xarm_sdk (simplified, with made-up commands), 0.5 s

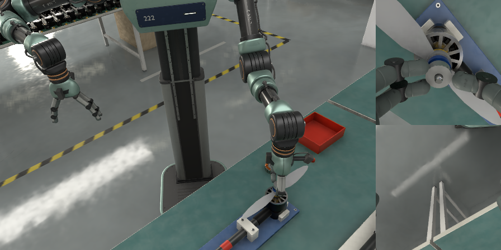R 322 -352 294, 0 0 -100, 0 100 0, 126, tips 0 -75 146, 12 74 147, -12 74 147. L 561 270 137, 0 0 -100, 98 -18 0, 21, tips 0 22 130, 12 -17 132, -12 -16 132. Base. Camera 1121 46 868, -77 -3 -64, 4 99 -10
right.set_servo_cartesian([321.8, -352.1, 293.8, 179.9, -0.2, 180.0])
right.set_gripper_position(850)
right.move_thumb(0.0, -74.9, 145.6)
right.move_index(11.5, 73.6, 146.7)
right.move_middle(-11.5, 73.6, 146.7)
left.set_servo_cartesian([561.2, 270.0, 136.9, 179.8, -0.2, 79.6])
left.set_gripper_position(144)
left.move_thumb(0.0, 22.1, 129.6)
left.move_index(11.5, -17.2, 131.6)
left.move_middle(-11.5, -15.5, 131.7)
base.move(0.0, 0.0, 0.0)

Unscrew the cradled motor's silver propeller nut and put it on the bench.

right.set_servo_cartesian([321.6, -352.2, 293.8, 180.0, -0.1, 180.0])
left.set_servo_cartesian([561.0, 270.2, 135.7, 180.0, 0.2, 25.0])
left.set_gripper_position(214)
left.move_thumb(0.0, 24.8, 129.5)
left.move_index(11.5, -23.8, 130.8)
left.move_middle(-11.5, -24.6, 130.7)
base.move(0.0, -0.1, 0.0)
